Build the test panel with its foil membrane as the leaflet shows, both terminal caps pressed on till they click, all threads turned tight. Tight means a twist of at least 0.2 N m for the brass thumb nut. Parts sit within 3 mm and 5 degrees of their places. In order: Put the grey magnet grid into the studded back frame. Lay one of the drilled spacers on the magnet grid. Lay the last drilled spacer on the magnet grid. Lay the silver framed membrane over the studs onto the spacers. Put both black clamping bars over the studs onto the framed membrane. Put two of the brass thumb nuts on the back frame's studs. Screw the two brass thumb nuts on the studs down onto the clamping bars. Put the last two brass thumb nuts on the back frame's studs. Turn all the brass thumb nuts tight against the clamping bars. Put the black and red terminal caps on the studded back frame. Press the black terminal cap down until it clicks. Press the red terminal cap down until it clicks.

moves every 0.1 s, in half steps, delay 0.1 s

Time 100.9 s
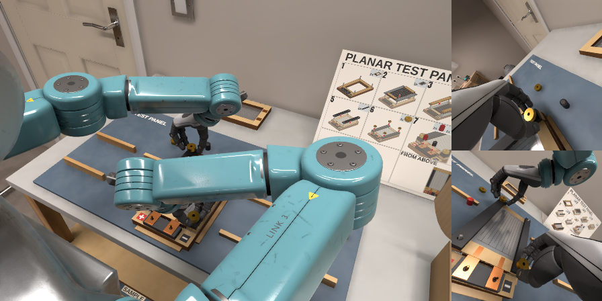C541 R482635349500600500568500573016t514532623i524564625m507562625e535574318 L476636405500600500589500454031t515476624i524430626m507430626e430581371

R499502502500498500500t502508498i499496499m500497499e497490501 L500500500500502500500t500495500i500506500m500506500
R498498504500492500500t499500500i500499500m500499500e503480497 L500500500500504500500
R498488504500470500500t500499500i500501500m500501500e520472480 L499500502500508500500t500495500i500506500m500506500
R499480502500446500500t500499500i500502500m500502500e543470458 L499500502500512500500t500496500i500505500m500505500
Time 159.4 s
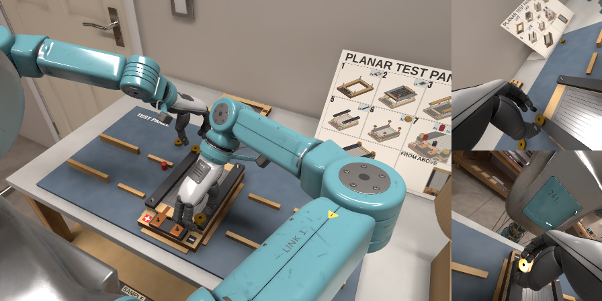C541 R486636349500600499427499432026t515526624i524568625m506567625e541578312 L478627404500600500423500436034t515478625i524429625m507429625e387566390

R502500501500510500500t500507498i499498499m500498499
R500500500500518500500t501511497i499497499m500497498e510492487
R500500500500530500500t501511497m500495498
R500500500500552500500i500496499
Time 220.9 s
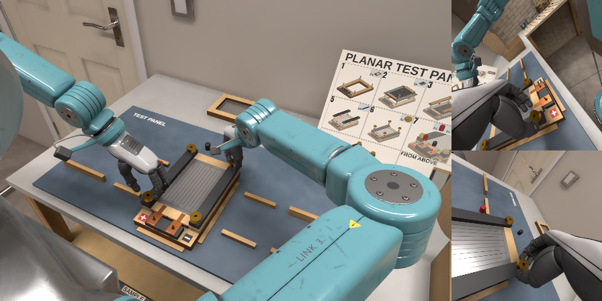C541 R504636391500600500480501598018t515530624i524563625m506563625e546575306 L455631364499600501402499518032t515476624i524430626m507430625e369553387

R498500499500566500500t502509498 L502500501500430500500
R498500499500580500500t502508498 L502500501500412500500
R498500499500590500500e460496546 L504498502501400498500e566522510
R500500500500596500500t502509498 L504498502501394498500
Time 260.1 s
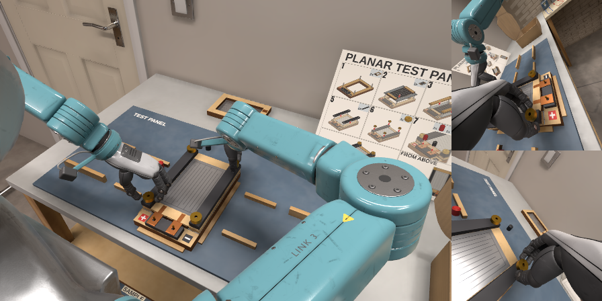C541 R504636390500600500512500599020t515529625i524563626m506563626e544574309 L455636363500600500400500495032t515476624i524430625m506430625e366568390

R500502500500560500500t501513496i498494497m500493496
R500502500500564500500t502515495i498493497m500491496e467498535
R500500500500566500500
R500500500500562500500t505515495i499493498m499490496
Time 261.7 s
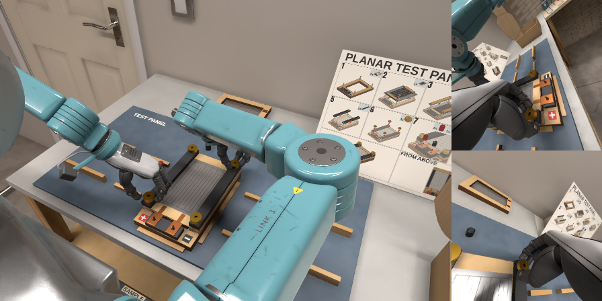C541 R504636390500600500583500555015t513531624i525561625m506563625e530576322 L455636363500600500400500495032t515476624i524430625m506430625e366568390

hold
hold
R500500500500524500500e481496513
R500500500500562500500
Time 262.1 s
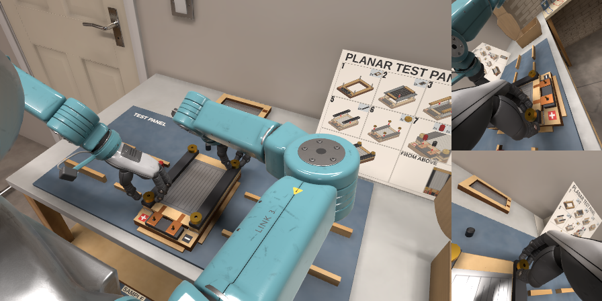C541 R504636390500600500584500554015t515531624i525561625m506563625e529576323 L455636363500600500400500495032t515476624i524430625m506430625e366568390

R499500502500564500500
R500500500500536500500
Rt509521492
hold
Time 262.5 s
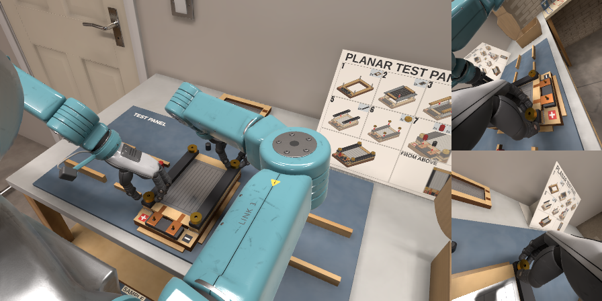C541 R504636391500600500597500524016t513532624i525561625m506563625e522577327 L455636363500600500400500495032t515476624i524430625m506430625e366568390

hold
R501498498500498500500t508515495i498493498m500491496 L503500499t500497500i500502500m500503500
R501496498500494500500t502504499i499498499m500497499 Lt500492500i500508500m500508500
R501486498500472500500t500499500i500501500m500501500 L503500499t500498500i500500501m501500500
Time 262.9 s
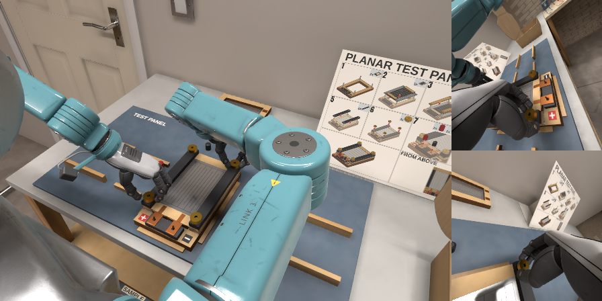C541 R504636391500600500597500525016t513531624i525561625m506564625e523577327 L455636363500600500400500495029t515475624i524431625m506431625e366568390

R501476498500448500500t499499500i500501500m500501500e540474474 L501500498500506500500t500491498i500503499m500503499
R501474498500436500500t499498500i500501500m500502500e551472464 L501500498499526502500t501483495i499507498m500507497
R501486498500438500500t500497500i500503500m500503500e546482466 L500500500499546502500t502477493i499512497m499512496
R502496501500460500500t501494500i499507500m500505499 L501500503500558500500i499509498
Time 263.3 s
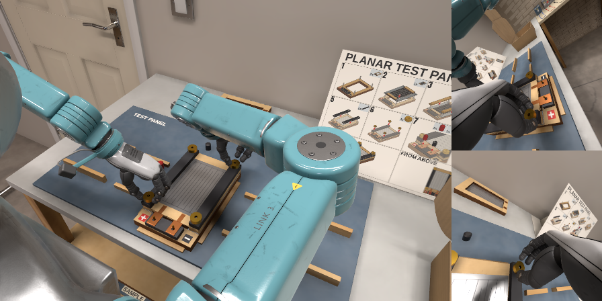C541 R504632390500600500578500562021t513529624i525563625m506566626e532573320 L455636363499600500401499512017t516468623i523437624m506436624e367566389

Rt502495500 L501500503501564498500
Rt502496501m500503500 L502500501501566498500t499480493
Ri500502500 L503498499498562499500t496481493i499509497
L503498499498540499500
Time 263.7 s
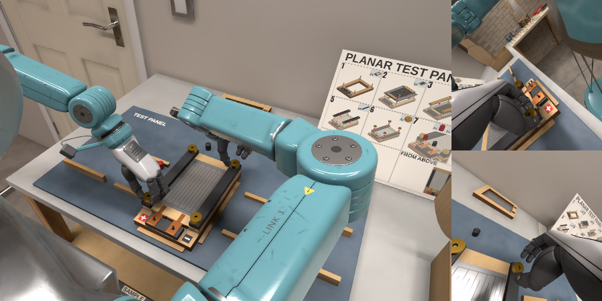C541 R504632390500600500574500567032t515523624i524570625m506571625e534572319 L455636363500600500416500554015t521467624i524436625m505438624e369568390

hold
L503498499500504500500t493481493m501506498
hold
hold
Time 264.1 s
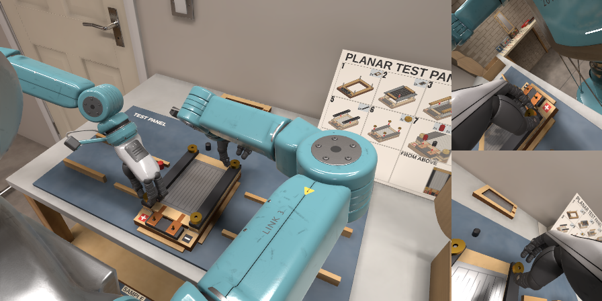C541 R504632390500600500574500567032t515523625i524570625m506571625e534572319 L455636363500600500420500560015t521467624i524437625m506438624e369570390

R500500500500472500500 L502500501502538501500t492481492
R500500500500448500500 L502500501500572500500
R503500499500458500500 L503500499498558499500t491481493
hold
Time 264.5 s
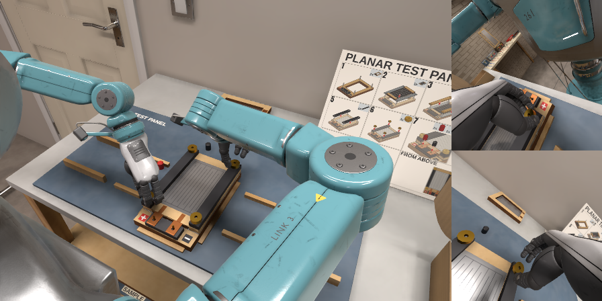C541 R504632390500600500556500583032t515523625i524570625m506571625e538573315 L455636363500600500443500582014t521467623i524438624m506437625e375575391

L504498502500506500500t489482493i499506498m500508497
hold
hold
Lt488482492
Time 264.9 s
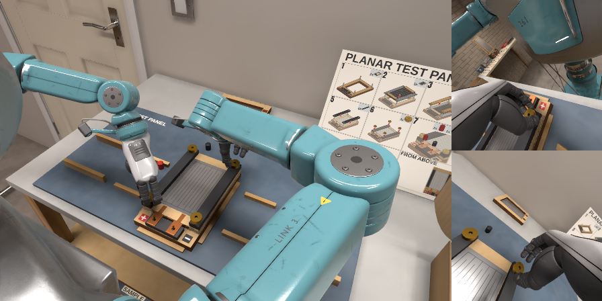C541 R504632390500600500555500584032t515523625i524570625m506571625e538573315 L455636363500600499445501584014t521467623i524438624m506437625e375575391

hold
hold
R504502502
hold
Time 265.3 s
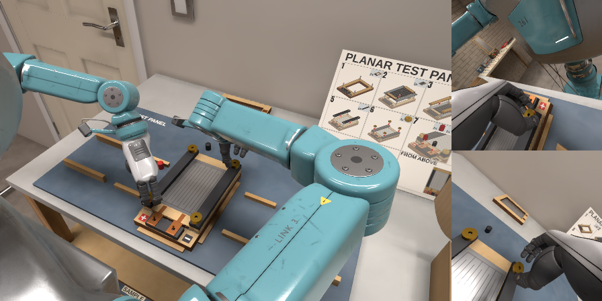C541 R504632390500600500555500583032t515523625i524570625m506571625e538573315 L455636363500600499445501583014t521467623i524438624m505437625e375575391

hold
hold
R501500498500484500500 L504500500503524499500
R501500498500470500500 L504500500503542499500e539504500
R503500499500474500500 L506500501500534500500
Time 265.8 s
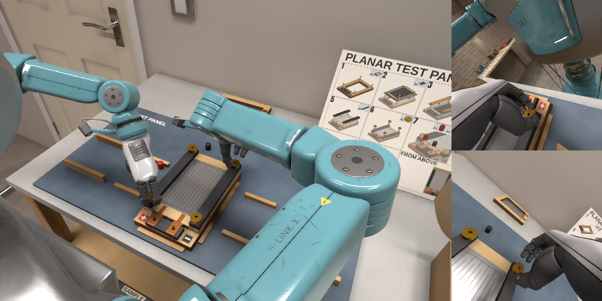C541 R504632390501600500549500587032t515523625i524570625m506571625e540573313 L455636363500600500454500589014t520467623i524439624m505436625e378576391

L504498500500516500500
L504498502
Lt488482493i499505499m501510496
hold
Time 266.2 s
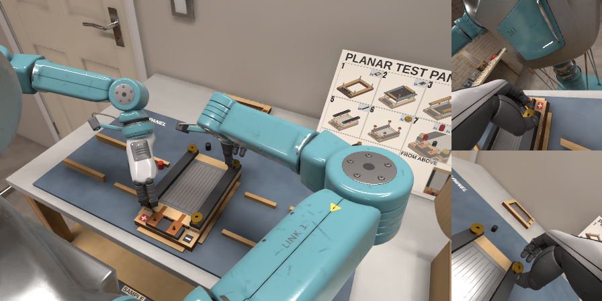C541 R504632390501600500542500591032t515523625i524570625m506571625e541573312 L455636363500600499463501593014t520466623i524439624m505436625e380576391

R502504501500488500500 L504498502502500501500t494491497i499503499m501505498
R502508501499466502500 L504498502502498501500t500499500i500500499m499500500
R502514501499452502500e522504475 L504492502502482501500t500501500i500499500m499499500
R502522501500454500500e518506480 L502480501500458500500t499501500i500499500m500498500
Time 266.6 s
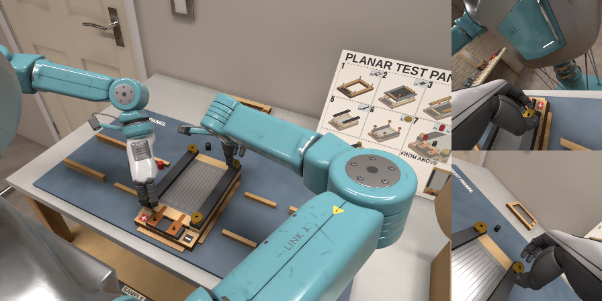C541 R504633390500600500527500596032t515523625i524570625m506571625e544574309 L455636363500600500462500592016t522468624i524438624m505435625e379575391

R500520500500468500500 L500476500500440500500t498501499i500498500m500498500
R500512500500484500500 L500482500500432500500t499502500i500498500m500497500e452460494
L500490500500430500500t498506500i500495500m500496500
L500496500500430500500t497506501i500495501m501497500
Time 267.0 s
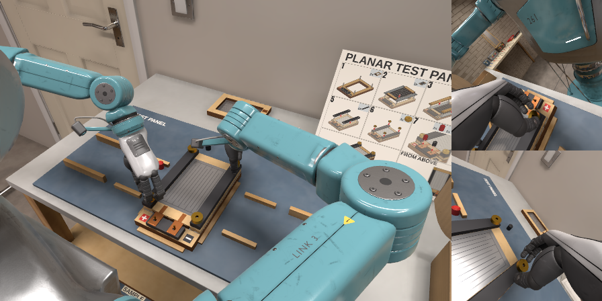C541 R504636390500600500508500600032t515523625i524570625m506571625e545575307 L456632363500600500426500568021t520470623i524435625m505432625e370568390

L498502499500430500500t496505501
L498504499500432500500m501499500
L499506497498434499500t498502500e493498497
L501512498498440499500i499499500e491538505
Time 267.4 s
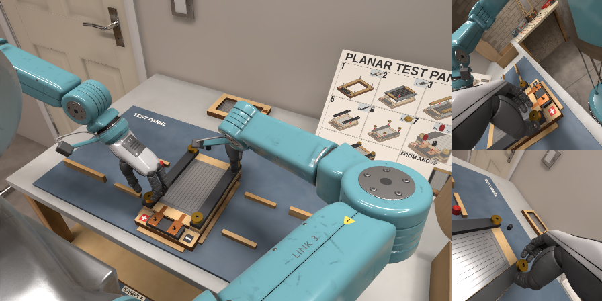C541 R504636390500600500508500600032t515523625i524570625m506571625e545575307 L455632363499600501403499525031t516476624i524431625m506430625e367561389

L502522501500450500500e496552509
L501520503501466498500e505534504
Le499514502
L500502500500496500500
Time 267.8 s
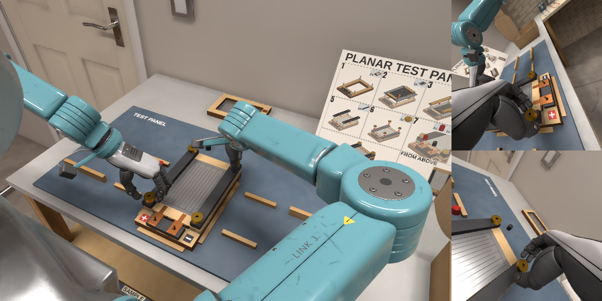C541 R504636390500600500508500600032t515523625i524570625m506571625e545575307 L455636363500600500400500496032t516476624i523430625m506430625e366568390

hold
hold
hold
Rt500505500i500498500m500497500
Rt500506500i500492500m500491500
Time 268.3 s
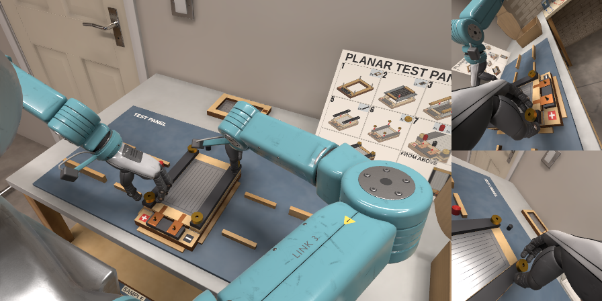C541 R504636390500600500508500600032t515523625i524570625m506571625e545575307 L455636363500600500400500494032t516477624i523430625m506430625e366569390

R500500500500502500500t500506500i500490501m500495500
R500502500500508500500t500506500i500496500m500495500
R498502499500526500500t500505500m500499500
R498502499500546500500t501507498i499496499m500496499
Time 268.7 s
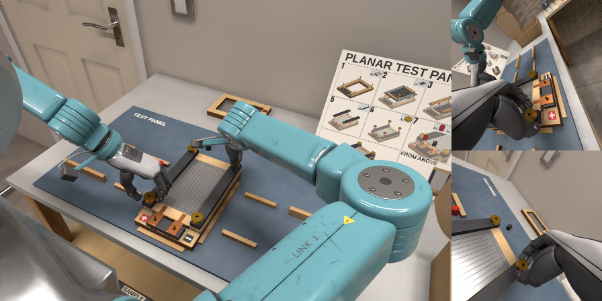C541 R504636390500600500512500599020t515529625i525563626m506564626e544575308 L455636363500600500400500494032t516477624i523430625m506430625e367569390

R500502500500558500500t502514495i498491497m500492496
R500502500500564500500t504521492i497487496m499488495
R500500500500566500500t504518494i498489497m499490496e463498538
R501500498501562498500t506520493i498489496
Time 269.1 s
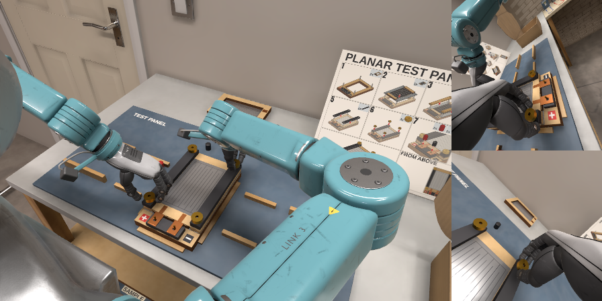C541 R504636390500600500552500586016t511532624i524562625m506563625e538575315 L455636363500600500400500494032t516477624i523430625m506430625e366569390

R500500500501540498500t508520493i498488496m500490496
Rt509520493i497488496
Rt510520493
hold
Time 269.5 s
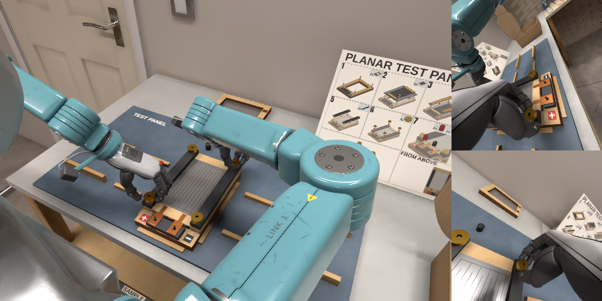C541 R504636390500600500570500571015t510532623i525561625m506562625e535576318 L455636363500600500400500494032t516477624i523430625m506430625e367569390

hold
Rt512520493
R500500500500508500500
R500500500499540502500
R497500501499568502500
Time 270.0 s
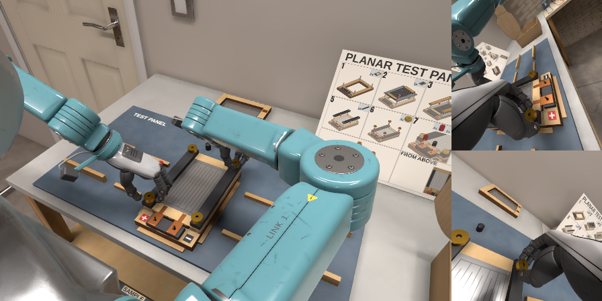C541 R504636390500600500571500570015t510532624i524562625m506562625e534576318 L456636363500600500400500494032t516477624i523430625m506430625e367569390

R497500503500554500500t512519493m500493497e458502531
R497500503501524498500 L499500502
Rt515518494i497489496m500495498
hold
